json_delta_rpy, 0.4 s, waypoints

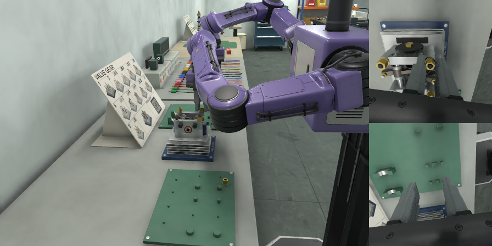R 406 -277 174, 0 -1 -100, -100 4 0, 40. L 435 -43 134, 0 0 -100, -98 22 0, 19. Base. Camera 379 941 496, 11 -91 -39, -99 -11 -3

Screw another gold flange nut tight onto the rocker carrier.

{"right": {"position": {"x": -0.1, "y": 0.0, "z": 0.1}}, "left": {"position": {"x": 0.7, "y": 0.3, "z": 0.7}, "rotation": {"roll": 0.1, "pitch": 0.0, "yaw": 60.5}}}
